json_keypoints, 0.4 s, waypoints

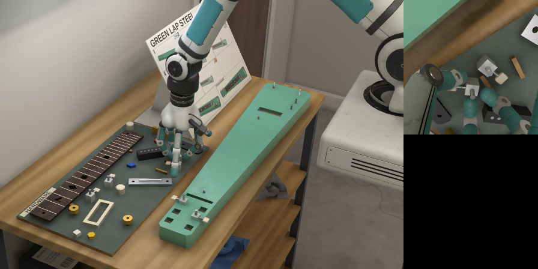R 564 17 36, 0 5 -100, 100 6 0, 26, tips 0 -21 147, 113 -37 129, 12 17 146, -13 17 147, -112 -37 130. Base. Camera -56 1243 976, 35 -77 -54, -90 -44 4
{"arm": {"points": [564.4, 10.3, 155.5, 541.2, 15.4, 35.6, 586.7, 18.2, 35.6], "thumb": [0.0, -20.8, 146.9], "index": [112.6, -36.6, 129.2], "middle": [12.1, 16.9, 146.3], "ring": [-12.6, 16.6, 146.5], "little": [-112.1, -36.7, 129.8]}, "base": [0.0, 0.0, 0.000]}

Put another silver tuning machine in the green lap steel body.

{"arm": {"points": [563.9, 10.5, 152.8, 544.9, 15.8, 33.0, 582.4, 18.1, 33.0], "thumb": [0.0, -14.8, 146.9], "index": [112.1, -36.6, 129.8], "middle": [10.1, 12.9, 146.3], "ring": [-9.6, 12.6, 146.5], "little": [-112.3, -36.6, 129.8]}}
